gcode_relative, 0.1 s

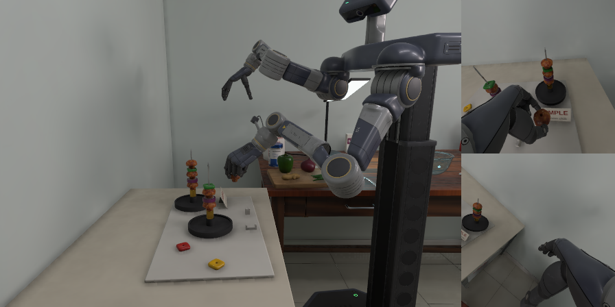R 451 -379 383, 0 0 -100, 100 0 0, 96, tips 15 -12 123, 21 106 124, 4 106 125, -13 107 122, -28 104 102. L 513 -11 128, 15 -39 -91, -94 -35 0, 18, tips 15 -22 125, 15 -67 125, 6 -44 68, -10 -40 61, -21 -39 55. Base. Camera 633 1039 441, -10 -97 -22, -99 11 -2

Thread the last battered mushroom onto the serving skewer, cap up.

T2 G91 G1 X8.8 Y15.8 Z15.6 A0.0 B0.0 C0.0 S3.3
T2 M100 (middle) 0.1 0.0 -1.4
T2 M100 (ring) 0.1 0.1 -1.5
T2 M100 (little) -0.1 -0.5 -1.0
